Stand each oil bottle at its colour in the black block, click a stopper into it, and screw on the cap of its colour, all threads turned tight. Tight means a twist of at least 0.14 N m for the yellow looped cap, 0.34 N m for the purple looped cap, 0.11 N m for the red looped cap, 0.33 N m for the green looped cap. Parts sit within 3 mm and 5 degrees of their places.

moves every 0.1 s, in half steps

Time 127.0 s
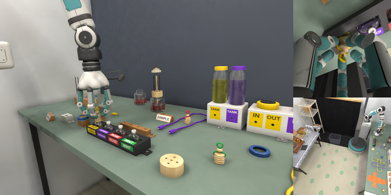C512 R456542394500600500442500419032t500476646i522493646m514520647r486519647l477493646e421385385

R501502497500396500500
R501502497501396502500
R500502496501396502500
R500502496500396500500
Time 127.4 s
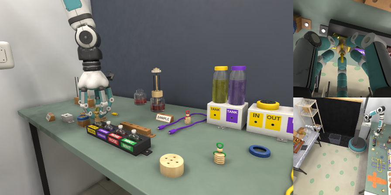C512 R456542394500600500525500403032t500476646i522493646m514520647r486519647l477493646e421385385

R501504497500396500500
R501502497500394500500
R501502497501396502500
R500502496501396502500
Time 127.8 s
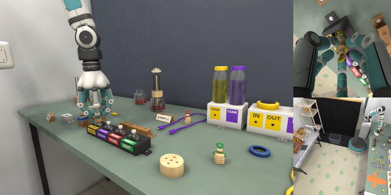C512 R456542394500600500586500449032t500476646i522493646m514520647r486519647l477493646e421385385

R500502496502396499500
R501502497502396499500
R501502497500396500500
R501502497500394500500
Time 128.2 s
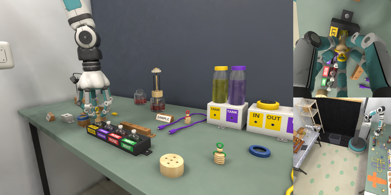C512 R456542394500600500597500524032t500476646i522493646m514520647r486519647l477493646e421385385

R501502497500394500500
R500502496500396500500
R500502496500396500500
R501504497500396500500
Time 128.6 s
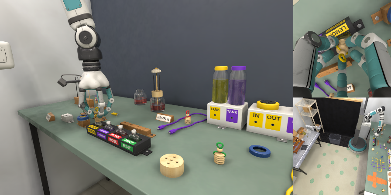C512 R456542394500600500551500586032t500476646i522493646m514520647r486519647l477493646e421385385

R501508497500400500500
R501512497500420500500
R500516496500444500500
R500516496500470500500
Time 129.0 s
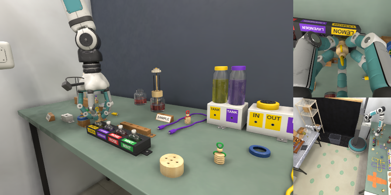C512 R456544394500600500494500600032t500476646i522493646m514520647r486519647l477493646e422387385

R501514497
hold
hold
hold
Rt500503500i497501500m498497500r502497500l503501500
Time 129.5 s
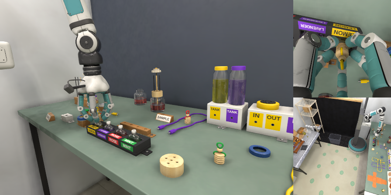C512 R456545394500600500490500599032t500476646i522493646m514520647r486519647l477493646e423388386

Rt500505500i496501500m497495500r503495500l504502500
Ri495501500m497495500r503495500l504502500
Rt500505500i495501500m496495499r503496499l505502500
Rt500501499i498501499m498497498r502497498l503500499
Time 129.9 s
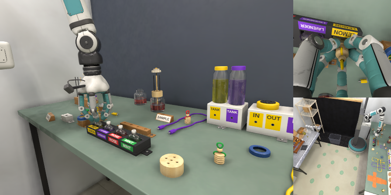C512 R456545394500600500490500599023t500481646i518494647m512515647r489515647l481494647e423388386

Rt500508496i489504493m492490493r508490493l511503494
Rt500514491i480507486m487483486r513482486l519506487
Rt500518490i476508484m485480484r515479483l523508484
hold
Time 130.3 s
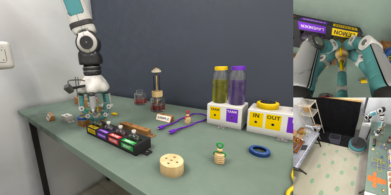C512 R456546394500600500490500599017t500483645i516495645m510513645r491513645l484495645e423388386

Rt500516490i478508485
Rl522506486
hold
hold
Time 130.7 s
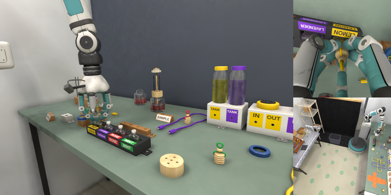C512 R456546394500600500490500599017t500484645i515495645m510513645r491513645l484495645e423388386

R500502496501524502500
R500502496501554502500
R501502497500580500500
R501504497500596500500
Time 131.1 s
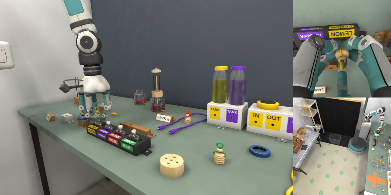C512 R456546394500600500525500597017t500484645i515494645m510512645r491513645l484496645e424388385

R500502496500604500500
R500502496500608500500
R501502497500608500500
R501502497500608500500
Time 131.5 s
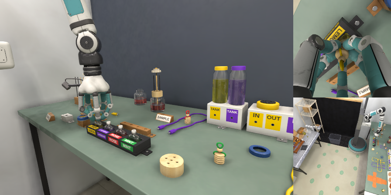C512 R456546394500600500587500550017t500484645i515494645m510512645r491513645l484496645e424388386

R501502497502608499500
R501502497502608499500
R500502496500606500500i478509485m485482485r513479484l522505486
R501502497500606500500
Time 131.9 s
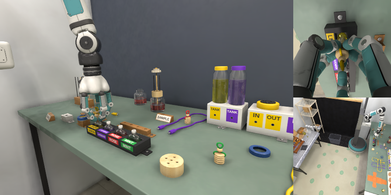C512 R456546394500600500596500472017t500484645i515494645m510512645r491513645l484496645e424388386

R501502497500608500500
R500502496502608499500
R500502496502604499500
R501502497500598500500
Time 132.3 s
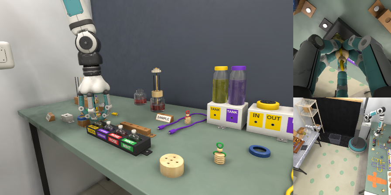C512 R456546394500600500548500412017t500484645i515495645m510512645r491513645l484496645e424388385

R501502497500590500500
R501502497500582500500
R500502496500572500500i478510485m484483485r512478484l522504486
R500502496502562499500
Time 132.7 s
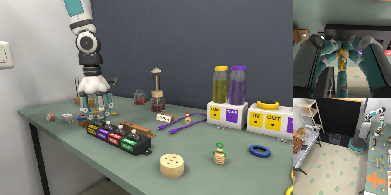C512 R456546394500600499488499401017t500484645i516495645m510513645r491513645l484495645e424388386

R501502497502554499500
R501502497500548500500
R501502497500542500500
R501502497500538500500
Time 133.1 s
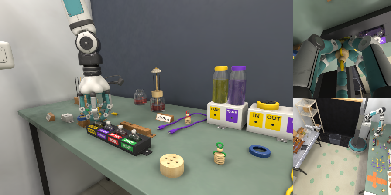C512 R456546394500600500453500412017t500484645i516495645m509513645r490513645l485495645e424388386

R500504496500534500500
R500504496501530502500
R500502496501526502500
R501502497500524500500
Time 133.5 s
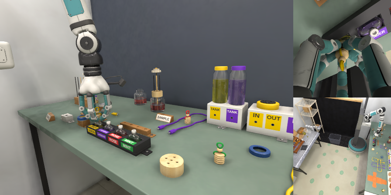C512 R456546394500600500434500425017t500484645i515494645m510512645r491513645l484496645e424388386

R501504497500520500500
R500504496502520499500
R500504496502520499500
R501504497500520500500
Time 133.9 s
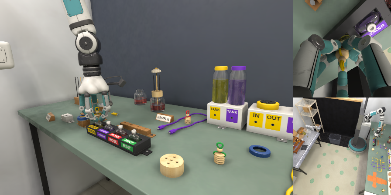C512 R456546394500600500424500436017t500484645i515494645m511512645r492513645l484496645e424388385

R501504497500518500500
R500504496500518500500t500516490i479512484r509477484l522502486
R500504496500520500500
R500504496500520500500i479513484m482485486l522500487
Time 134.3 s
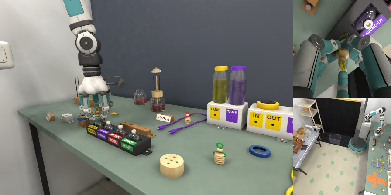C512 R456546394500600499416500446017t500484645i515493645m512512645r492514645l485497644e424388386

R500504496501514502500
R500504496501508502500
hold
Rt501516490i479514484m481485486r508476485l522499487
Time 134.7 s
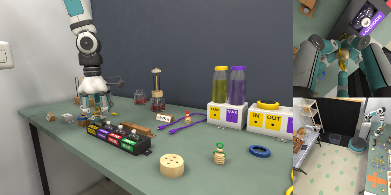C512 R456546394500600500412500452016t500484645i515493645m511512645r492514645l485497644e424388386

hold
hold
R501504497500490500500t500508495i489507493m490492493r505488493l512500494
R501504497500478500500t500501500i499500500m500499500r501500500l500501500
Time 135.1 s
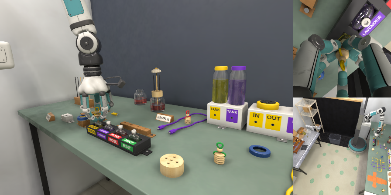C512 R456546394500600499414500450017t500483645i516494645m511512645r492513645l485496645e424388386

R500504496502476499500t500499500i500499500m501500500r500501500l499500500
R500504496502478499500i500499500
R501502497500486500500t500500499i500500499m500500499r500500499l500500499
Rt500499499i500500499m500501499r500500499l500500499
